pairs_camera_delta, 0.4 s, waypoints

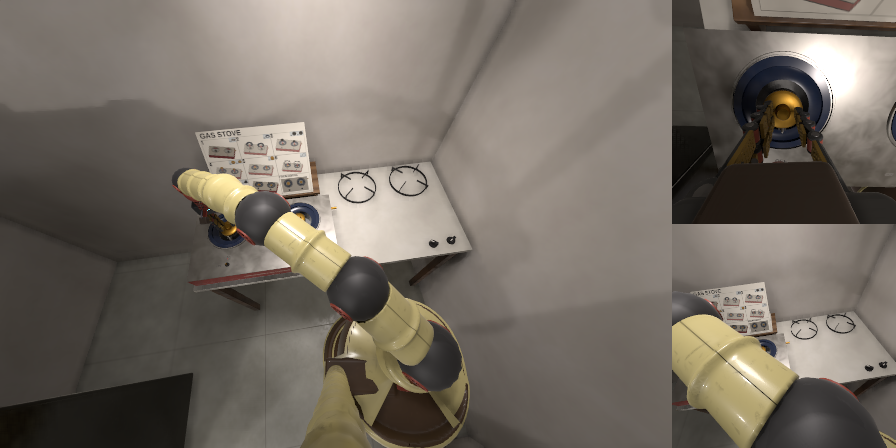R -460 -1 938, 0 47 88, 97 -20 11, 33. Base. Camera 955, 1 -48 -88

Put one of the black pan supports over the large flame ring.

position x=+64 y=-37 z=-12 rotation rx=-0.2 ry=-2.2 rz=-3.5 grip=-16 | base forward=+0 left=+0 turn_left=+0.0
